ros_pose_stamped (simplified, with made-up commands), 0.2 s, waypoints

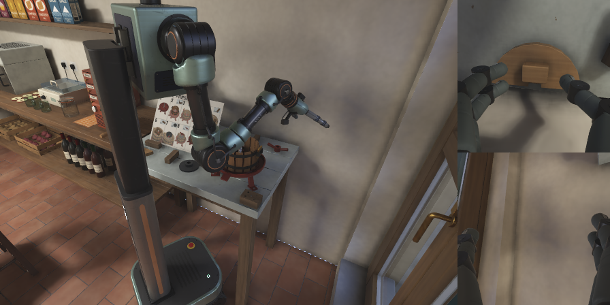R 555 -262 325, 78 -5 -62, 0 100 -8, 126, tips 0 -75 146, 12 74 147, -12 74 147. L 442 531 65, 4 -7 -100, -51 86 -8, 60, tips 0 39 145, 12 -38 146, -12 -38 147. Base. Camera -204 -856 730, 45 72 -53, 85 -53 2
right_pose: {position: {x: 0.5547, y: -0.2618, z: 0.3246}, orientation: {x: -0.017, y: 0.901, z: -0.034, w: 0.433}}
right_gripper: {position: 0.1261}
right_thumb: {thumb_x: 0.0000, thumb_y: -0.0749, thumb_z: 0.1456}
right_index: {index_x: 0.0115, index_y: 0.0736, index_z: 0.1467}
right_middle: {middle_x: -0.0115, middle_y: 0.0736, middle_z: 0.1467}
left_pose: {position: {x: 0.4416, y: 0.5315, z: 0.0652}, orientation: {x: -0.266, y: 0.963, z: -0.040, w: 0.011}}
left_gripper: {position: 0.0601}
left_thumb: {thumb_x: 0.0000, thumb_y: 0.0393, thumb_z: 0.1454}
left_index: {index_x: 0.0115, index_y: -0.0379, index_z: 0.1464}
left_middle: {middle_x: -0.0115, middle_y: -0.0379, middle_z: 0.1467}
base: {forward: 0.0000, left: 0.0000, turn_left: 0.000}

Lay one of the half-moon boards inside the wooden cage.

right_pose: {position: {x: 0.5544, y: -0.2619, z: 0.3247}, orientation: {x: -0.017, y: 0.901, z: -0.035, w: 0.433}}
left_pose: {position: {x: 0.4426, y: 0.5324, z: 0.0656}, orientation: {x: -0.266, y: 0.963, z: -0.040, w: 0.011}}
left_gripper: {position: 0.0607}
left_thumb: {thumb_x: 0.0000, thumb_y: 0.0396, thumb_z: 0.1454}
left_index: {index_x: 0.0115, index_y: -0.0383, index_z: 0.1465}
left_middle: {middle_x: -0.0115, middle_y: -0.0382, middle_z: 0.1467}
base: {forward: -0.0001, left: -0.0001, turn_left: 0.000}
